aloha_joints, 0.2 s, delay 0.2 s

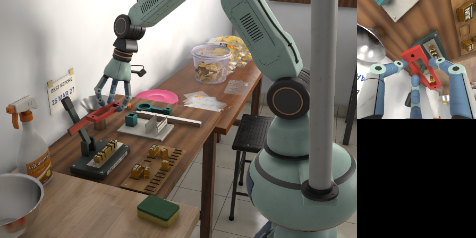R joints 17 23 99 26 43 -139, 531 -90 161, 25 20 -95, -26 96 13, 43, tips 0 -29 146, 30 20 147, -22 9 144. Torso joints 285. Base. Camera 105 1131 764, 15 -88 -46, -99 -17 0
[0.290, 0.398, 1.736, 0.458, 0.745, -2.419, 0.31, 0.000, -0.029, 0.146, 0.030, 0.020, 0.147, -0.022, 0.009, 0.144, 0.285, 0.000, 0.000, 0.000]

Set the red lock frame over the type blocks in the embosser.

[0.155, 0.413, 1.883, 0.450, 0.521, -2.441, 0.20, 0.000, -0.026, 0.145, 0.021, 0.012, 0.144, -0.019, 0.012, 0.144, 0.285, 0.000, 0.000, 0.000]
